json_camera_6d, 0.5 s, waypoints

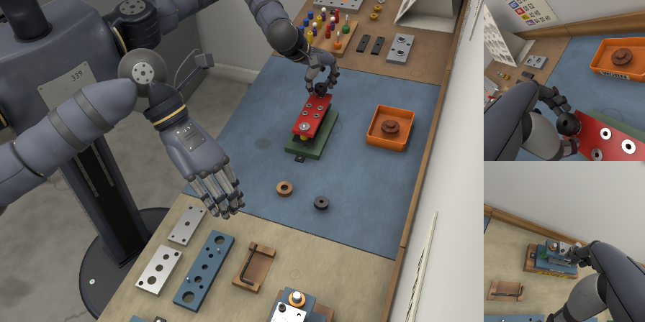R -47 41 780, 10 66 74, 68 50 -54, 96, tips 15 -12 123, 21 106 124, 4 106 125, -13 107 122, -28 104 102. L 211 -198 1222, 10 67 74, -86 43 -27, 40, tips 15 -19 125, 23 -74 125, 6 -75 125, -10 -40 66, -22 -40 59. Camera 915, -10 -66 -74
{"right": {"position": [-0.047, 0.041, 0.780], "rotation": [0.726, -0.559, 0.400, 0.680, 0.500, -0.536], "gripper": 0.096, "thumb": [0.015, -0.012, 0.123], "index": [0.021, 0.106, 0.124], "middle": [0.004, 0.106, 0.125], "ring": [-0.013, 0.107, 0.122], "little": [-0.028, 0.104, 0.102]}, "left": {"position": [0.211, -0.198, 1.222], "rotation": [0.499, 0.607, -0.618, -0.860, 0.432, -0.271], "gripper": 0.040, "thumb": [0.015, -0.019, 0.125], "index": [0.023, -0.074, 0.125], "middle": [0.006, -0.075, 0.125], "ring": [-0.010, -0.040, 0.066], "little": [-0.022, -0.040, 0.059]}}

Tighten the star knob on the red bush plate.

{"right": {"position": [-0.046, 0.041, 0.780], "rotation": [0.726, -0.559, 0.400, 0.680, 0.500, -0.536], "gripper": 0.096, "thumb": [0.015, -0.012, 0.123], "index": [0.021, 0.106, 0.124], "middle": [0.004, 0.106, 0.125], "ring": [-0.013, 0.107, 0.122], "little": [-0.028, 0.104, 0.102]}, "left": {"position": [0.211, -0.199, 1.222], "rotation": [0.924, 0.215, -0.316, -0.370, 0.717, -0.591], "gripper": 0.018, "thumb": [0.015, -0.027, 0.124], "index": [0.023, -0.069, 0.125], "middle": [0.006, -0.070, 0.125], "ring": [-0.010, -0.041, 0.065], "little": [-0.021, -0.039, 0.059]}}
